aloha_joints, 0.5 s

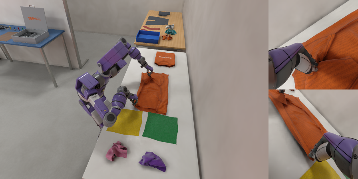R joints 96 20 -85 135 -142 85 -121, 330 87 868, 0 -1 -100, 65 76 0, 0, tips 13 49 122, 22 46 124, 1 50 127, -13 47 122. L joints 84 128 -96 114 67 -15 42, 235 594 852, 0 0 -100, -85 -53 0, 0, tips 15 -38 125, 22 -51 126, 4 -45 125, -13 -47 122. Torso joints 371. Base. Camera 891 -806 1956, -40 64 -66, 84 54 2
[1.467, 2.239, -1.679, 1.995, 1.162, -0.264, 0.730, 0.00, 0.015, -0.038, 0.125, 0.022, -0.051, 0.126, 0.004, -0.045, 0.125, -0.013, -0.047, 0.122, 1.668, 0.356, -1.491, 2.358, -2.479, 1.480, -2.105, 0.00, 0.013, 0.049, 0.122, 0.022, 0.046, 0.124, 0.001, 0.050, 0.127, -0.013, 0.047, 0.122, 0.371, 0.000, 0.000, 0.000]

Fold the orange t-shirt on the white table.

[1.393, 2.250, -1.572, 1.982, 1.308, -0.274, 0.636, 0.00, 0.020, -0.077, 0.105, 0.018, -0.026, 0.114, 0.005, -0.036, 0.119, -0.013, -0.047, 0.122, 1.691, 0.360, -1.451, 2.305, -2.466, 1.436, -2.126, 0.00, 0.019, 0.078, 0.105, 0.018, 0.027, 0.114, 0.006, 0.037, 0.119, -0.013, 0.048, 0.122, 0.372, 0.000, 0.000, 0.000]
